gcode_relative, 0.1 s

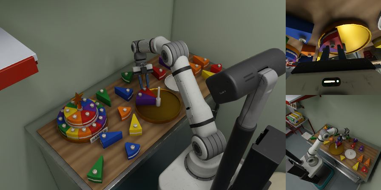R 566 -152 998, -45 25 -86, -50 -87 1, 26. Base. Camera -180 646 1941, 51 -53 -68, -72 -69 0

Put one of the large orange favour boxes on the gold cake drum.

G91 G1 X-2.3 Y-12.9 Z6.7 A-0.5 B-0.8 C-1.0 S35.0
